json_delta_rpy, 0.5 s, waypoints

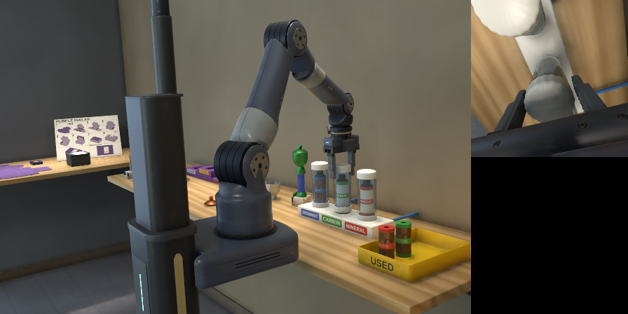R 521 132 169, 1 0 -100, 100 -4 1, 67. Base. Camera -588 -1045 503, 51 84 -16, 85 -52 -5

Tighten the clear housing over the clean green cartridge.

{"arm": {"position": {"x": 0.2, "y": 0.5, "z": -0.3}, "rotation": {"roll": 0.0, "pitch": 0.2, "yaw": 68.0}}, "base": {"forward": 0.1, "left": 0.0, "turn_left": 0.0}}
